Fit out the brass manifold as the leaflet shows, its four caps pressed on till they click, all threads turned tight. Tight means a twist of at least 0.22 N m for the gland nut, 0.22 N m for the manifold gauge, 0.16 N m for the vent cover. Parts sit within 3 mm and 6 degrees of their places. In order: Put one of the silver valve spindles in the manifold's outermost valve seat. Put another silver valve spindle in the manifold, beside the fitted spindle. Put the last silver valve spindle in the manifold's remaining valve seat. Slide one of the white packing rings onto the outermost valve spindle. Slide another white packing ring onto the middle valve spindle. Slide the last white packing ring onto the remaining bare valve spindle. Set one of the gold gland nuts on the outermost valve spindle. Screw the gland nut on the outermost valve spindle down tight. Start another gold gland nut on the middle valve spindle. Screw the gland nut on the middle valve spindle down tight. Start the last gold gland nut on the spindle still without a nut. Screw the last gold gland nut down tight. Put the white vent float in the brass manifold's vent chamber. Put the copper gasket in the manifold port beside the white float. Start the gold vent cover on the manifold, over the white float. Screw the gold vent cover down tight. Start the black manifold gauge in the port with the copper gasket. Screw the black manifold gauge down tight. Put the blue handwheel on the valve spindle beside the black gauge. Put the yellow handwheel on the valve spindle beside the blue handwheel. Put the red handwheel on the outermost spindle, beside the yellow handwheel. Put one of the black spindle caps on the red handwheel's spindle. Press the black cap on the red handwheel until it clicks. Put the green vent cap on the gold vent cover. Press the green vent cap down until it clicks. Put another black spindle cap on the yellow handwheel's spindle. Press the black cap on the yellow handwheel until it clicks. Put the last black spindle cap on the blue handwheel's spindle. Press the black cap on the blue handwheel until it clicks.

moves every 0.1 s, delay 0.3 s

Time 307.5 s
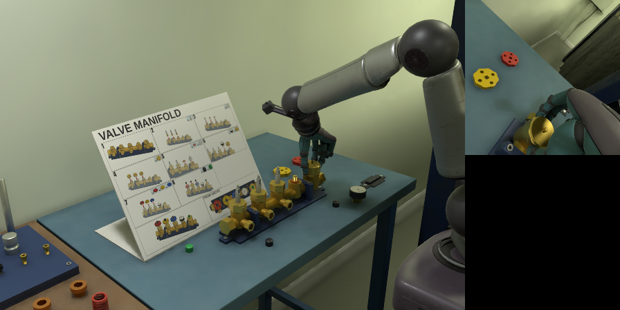C522 R553630558500600501576500565040t516518624i524572625m506573625r490543556l478542551e579541475

R501500499499554500500
R501500499499543501500t501522495
R501500499499526501500
hold
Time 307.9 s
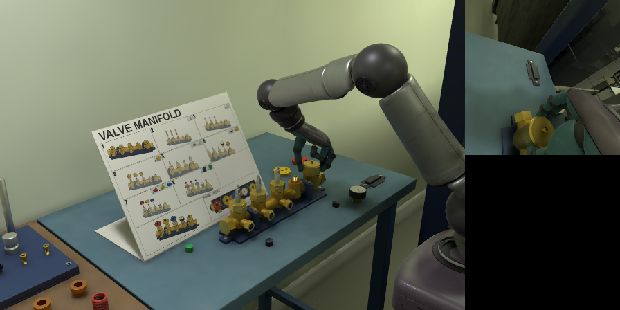C522 R553630558500600501600500494040t516518624i524572625m506573625r490543556l478542551e565552484

hold
R501499499500501500500
hold
hold
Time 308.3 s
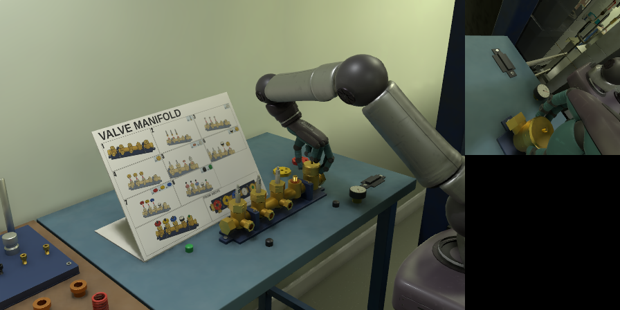C522 R553631558500600500593500464040t516518624i524572625m506573625r490543556l478542551e563555488

R501500499500497500500t500516497i499492498m500492498
R501500499500494500500t500505500i500498500m500498500
R501499499500486500500t500499500i500501500m500501500
R501500500500477501500t500497500i500503500m500503500
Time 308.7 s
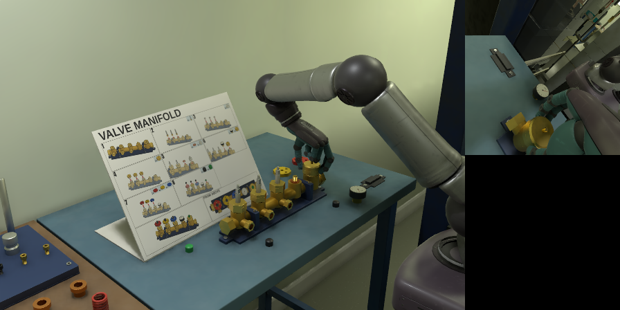C522 R553631558500600500593500463040t516518624i524572625m506573625r490543556l478542551e562555489

R501500500500461501500t499495500i500506500m500506500
R502499500500447500500t498494500i499508500m500508500r500500503l500500503
R502499500500437500500t498497500i499506500m500505500r500498506l501498505
R501499501501434500500t499500500i500502500r500496505l500499503
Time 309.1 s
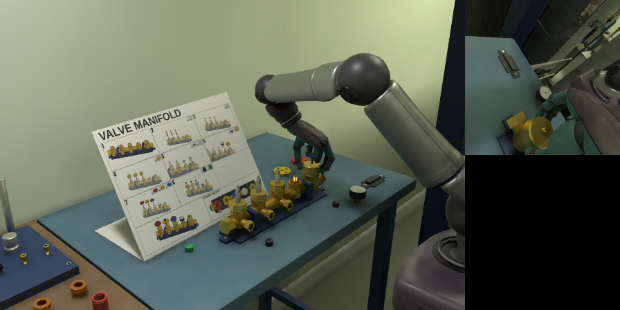C522 R553631558500600500598500481045t517515625i524576626m506576625r490543556l478542551e565552484

R501499501501433500500r500498505l500498504
R500499500501432500500r500499504l501498503
R500499500501432500500r500501503l501499503
R500500499501433500500r500500502
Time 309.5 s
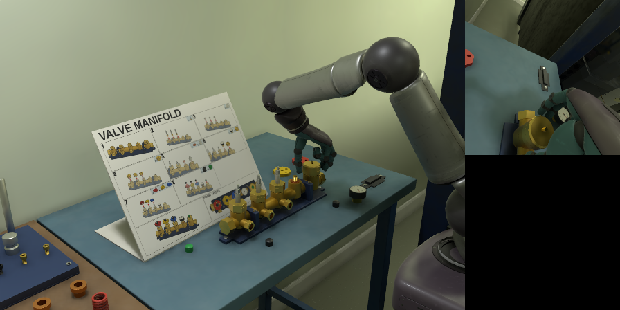C522 R553631558500600499591501542056t515511625i524582626m506582626r490541561l479540555e575543476

R500500499501439500500l500500501
R501499499501445500500l500500501
R501499499501452500500
R501499500501459501500
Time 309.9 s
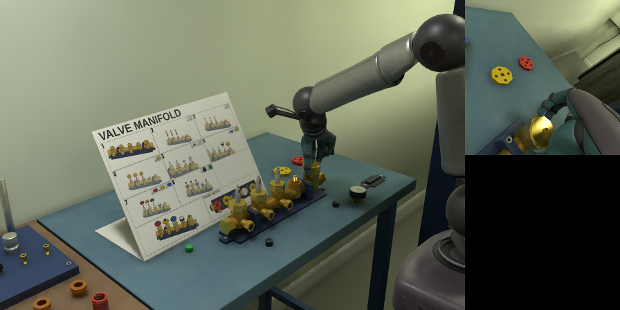C522 R553631558500600499523501597055t515512625i524582626m506582626r490540566l479539559e600532473

R501499500501465501500
R501498501500469501500
R501498501500471500500e515499511
R501498501500471500500
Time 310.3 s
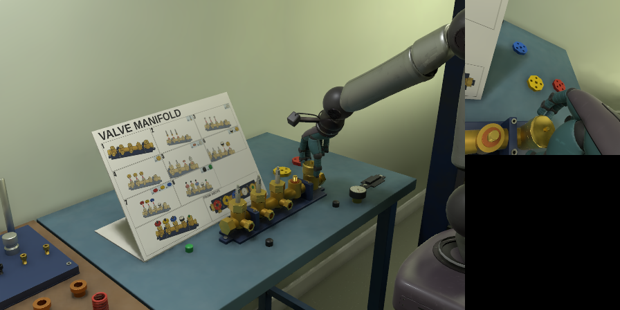C522 R553631558501600499467501595055t515512625i524582626m506582626r490540566l479539560e610530475

R501499500501470501500
R501499500501469501500e510501516
R501499500500469501500
R501498500500466501500
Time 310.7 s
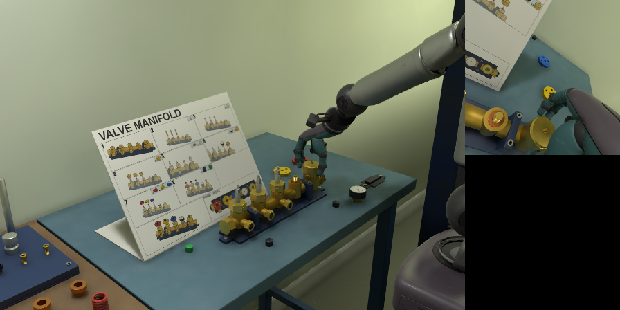C522 R553631558501600499437501578055t515512625i524582626m506582626r490540566l479539560e614530478

R501499500500458501500
R500499500500450501500e502507538
R501500500500442501500
R501500500500437500500
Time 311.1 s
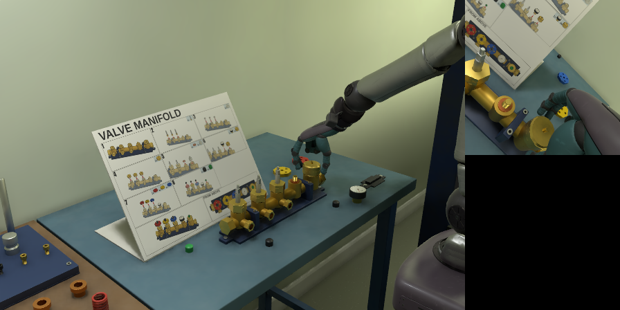C522 R553631558501600500412501548055t515512625i524582626m506582626r490540566l479539560e616531485

R502500499500434500500
R502500499500433500500
R503500499499433500500
R503501500499433499500
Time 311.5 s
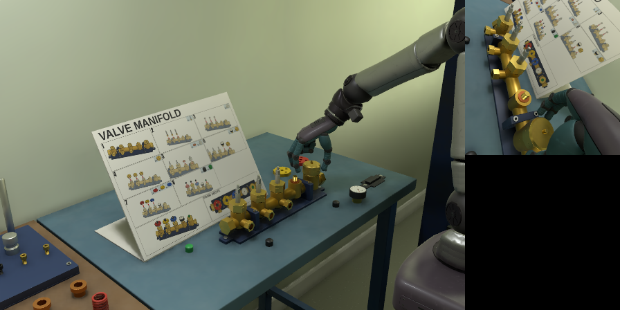C522 R552630558500600501402500481055t515512625i524582626m506582626r490540566l479539560e616536502

R503501500500433499500
R502501500500434498500
R502500500500443498500
R501500500500455498500
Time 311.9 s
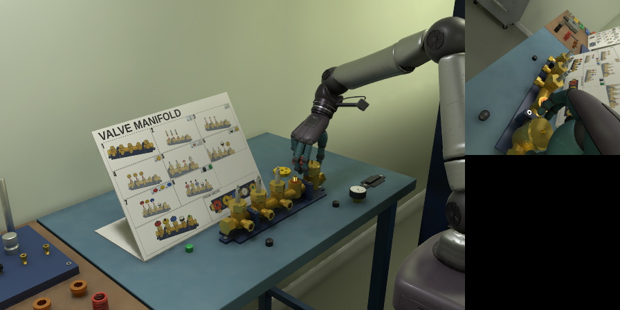C522 R553630558499600500446500416055t515512625i524582626m506582626r490540566l479539560e611545519

R501500500500472499500
R501500499
R501500499501496499500
R501500499
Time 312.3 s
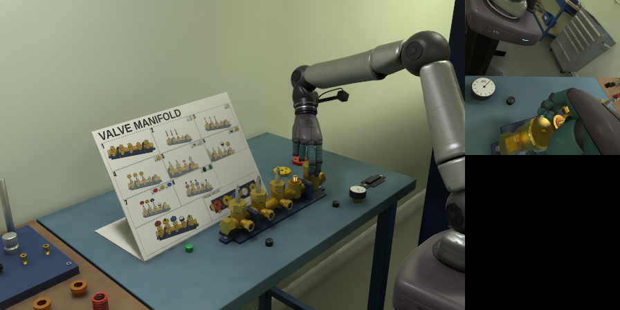C522 R553630558499600500508500400055t515512625i524582626m506582626r490540566l479539560e604551526

hold
Rt500505500i500495500m500495500
hold
Rt500505500i500495500m500495500
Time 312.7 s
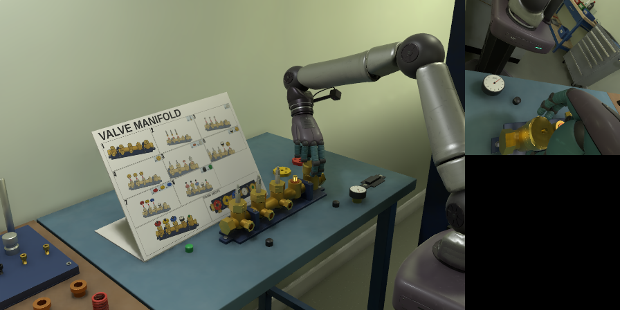C522 R553631558500600500515500401055t515512625i524582626m506582626r490540566l479539560e604551526

Rt500499500i500494500m500494500
Rt500499500i500494500m500494500
Ri500494500m500494500
Rt500505499i499497499m500498499
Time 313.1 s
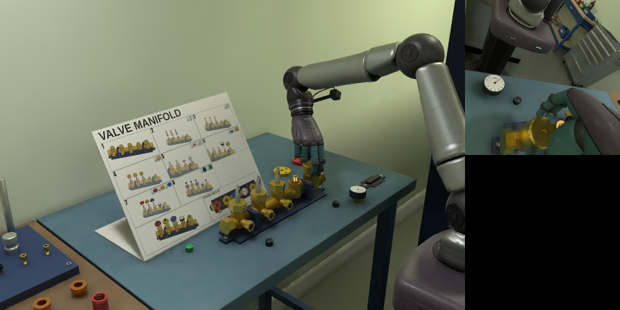C522 R553631558500600500515500401046t515516625i524577626m506577626r490540566l479539560e604551526

Rt501514498i499494499m500495498r500501498l500501498
Rt501521496i499491497m499491496r500500497l501500497
Rt501522496i499489498m499489497r500500497l501500497
R501499500500501500500t501522495i498487497m500488496r500500497l501500497
R501499499500505500500t501522496r500500497
R501499499500511500500r500500497l500500498
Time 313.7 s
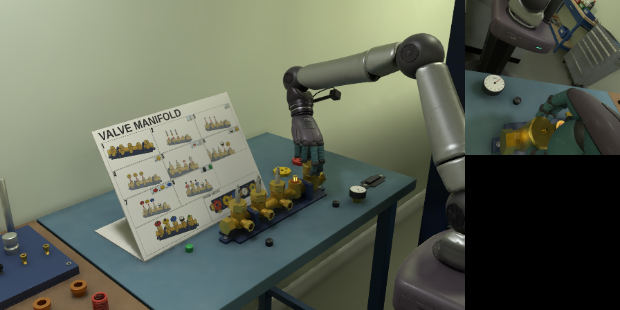C522 R553631558500600500515500401040t515517624i524572625m506573625r490540564l479539557e604551526

R500499499500521500500r500500497l500500498
R500499500500531500500
R500499500500544501500r500501497l500501498
R500499500500554501500
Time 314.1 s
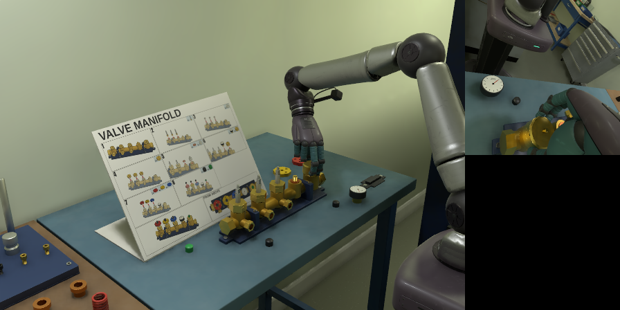C522 R553631558500600500510500400040t514517624i524572625m507573625r490540561l479539555e604551525

R500499500500561501500
R500499500500563500500t502522495r499501499l500501499
R501499500500564500500
R501499500501564501500
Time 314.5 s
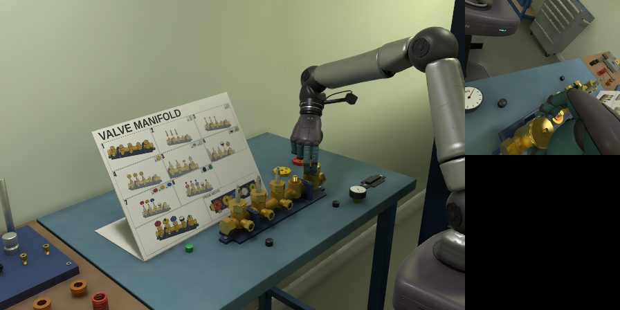C522 R553631558500600500464500407040t515517624i524572625m507573625r491541557l479540552e610546521

R501499500501564501500r500502499
R501499500501564501500
R501499500500561500500
R502499500501558500500
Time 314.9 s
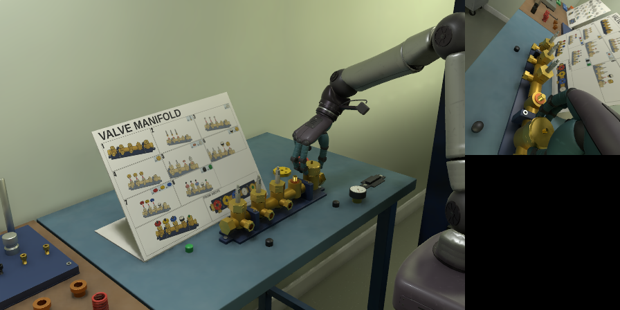C522 R553631558501600500405501468040t515517624i524572625m507572625r490542556l478541551e617535502

R502499500501550500500
R502499499501541500500
R502499499501533500500e495497478
R502499499501529500500
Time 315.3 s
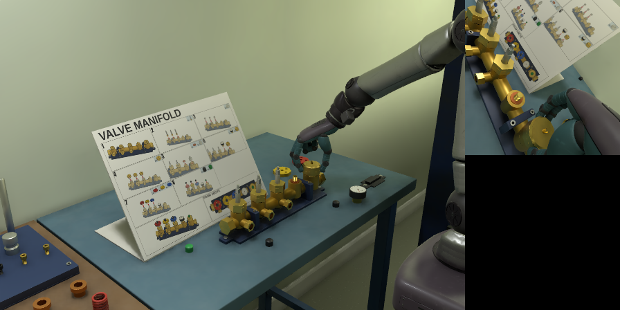C522 R553631558501600499405501532040t514517624i524572625m507573625r490543556l478541551e617532489

R501499499501528500500e491499484
R501499499500528500500
R501499499500528499500e488501488
R502499499500528499500t504521495
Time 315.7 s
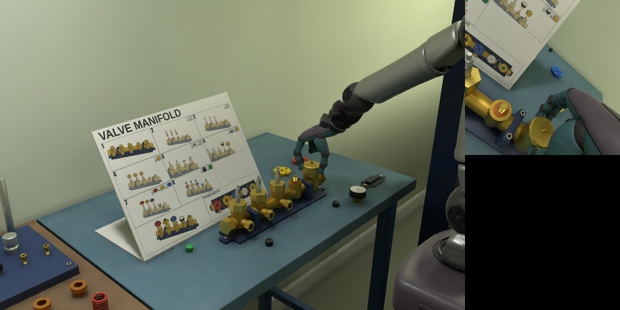C522 R553631558500600500432500574040t515518624i524572625m507573625r490543556l478541551e615530479

R502499499501528499500
R502500499500532499500
R501499499500540498500
R501499500500547498500e464506496
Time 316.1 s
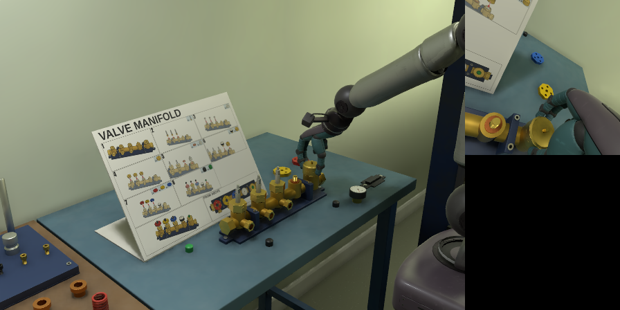C522 R553631558499600499461500592040t515518624i524572625m507573625r490543556l478541551e612530475

R501499500501555498500
R501499499501560498500
R501499499501563498500
R501499499500564498500
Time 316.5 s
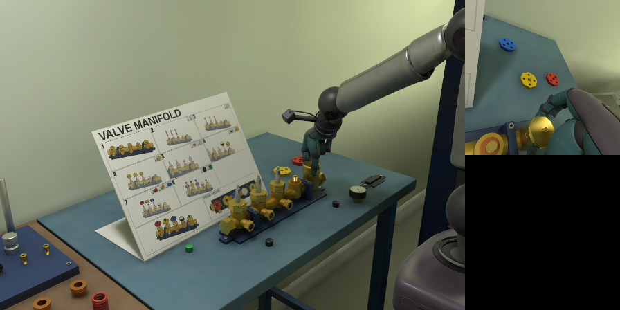C522 R553631558499600499501501600040t516518624i524573625m507573625r490543556l478541551e606531475

R501499499499564499500t501522496m499488497
R501499499499564499500
R501499498499564499500
R500499498499563499500
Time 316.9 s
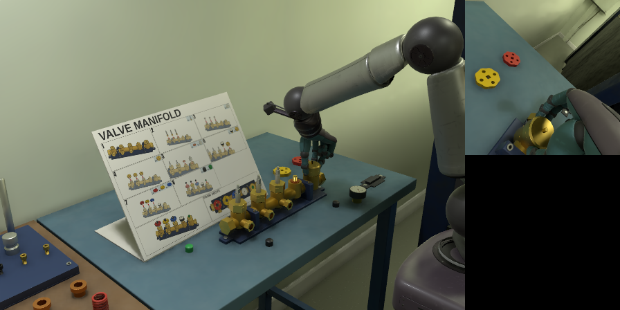C522 R553631558499600501568500573040t516517624i524572625m507573625r490543556l478541551e586537475

R500499498499556499500
R500499499498545499500
R500499499499527500500
R500499499499513500500
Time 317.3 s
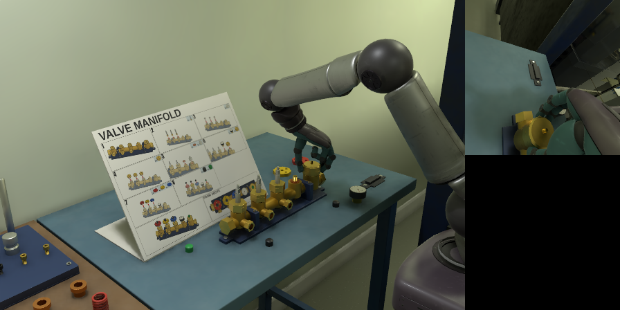C522 R553631558500600501600501495040t515517624i524572625m506572625r490543556l478541551e567550485

hold
hold
hold
R501499499500497500500t500511498i500494499m500494498
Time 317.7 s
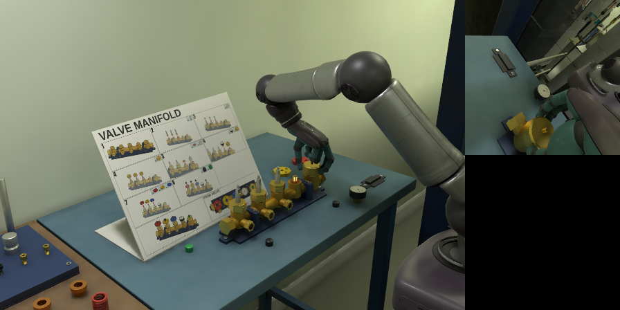C522 R553631558500600500593500463040t516517624i524572625m506572626r490543556l478541551e564554490

R501499499500494500500t500499500i500499500m500499500
R500499499500486500500t500498500i500502500m500502500
R500499500500477500500t500496500i500504500m500504500
R501499500500461500500t499493500i500509500m500509500r500499502l500499502
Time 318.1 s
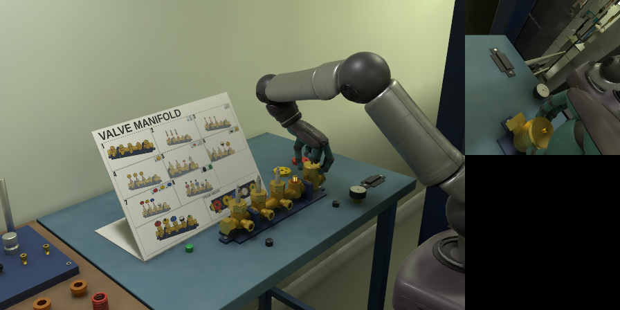C522 R553631558500600500593500464041t516517624i524572626m506573626r490543556l478541551e564553490

R502499501500447500500t499496500i499508500r500497503l501497503
R502499500500437500500t499499500i499504500m500504500r500499505l500499505
R501499500500434500500r500499503l500499503
R501499500500433500500t500501500r500500502
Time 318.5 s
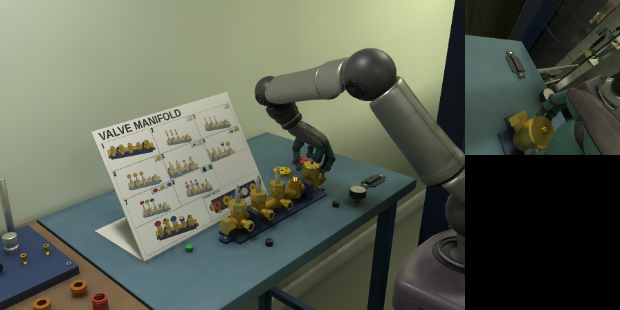C522 R553631558500600500600500496054t516511625i524580626m506580626r490542557l478541552e569548483

R500500500501433500500t500501500r500500502l501500502
R501500500501433500500r500500502
R500500499501434500500r500500502
R501499499501439500500r500500502l500500502
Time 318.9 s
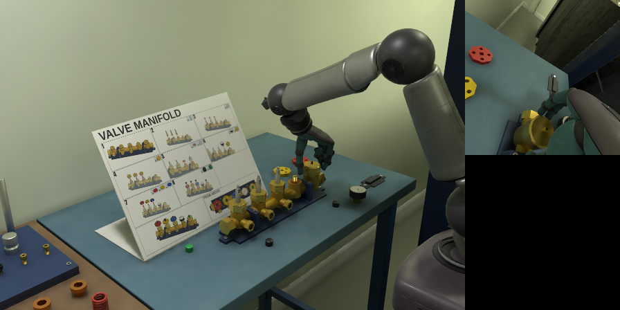C522 R553631558500600499574501567055t515511624i523582626m506582626r490541561l478539556e586537475

R501499499501445500500r500500502
R501499499501452501500r500500502
R501499500501459501500
R501499500501466501500r500499501
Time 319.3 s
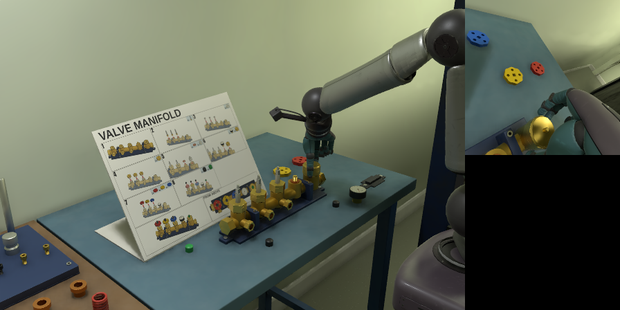C522 R553631558500600499506501600055t515512624i523582626m506582626r490541564l479539559e605531474

R502499501501470500500e516498509
R502499501500472500500
R502499501500471500500
R501499500500470501500e511501513
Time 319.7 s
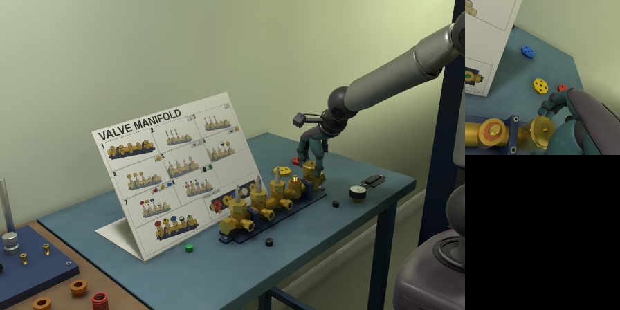C522 R553631558500600500459500591055t515512624i523582626m506582626r490540566l478539559e612530476

R500499499500470501500
R501499500500470501500
R500498500500467501500e506502521
R500499500500459501500
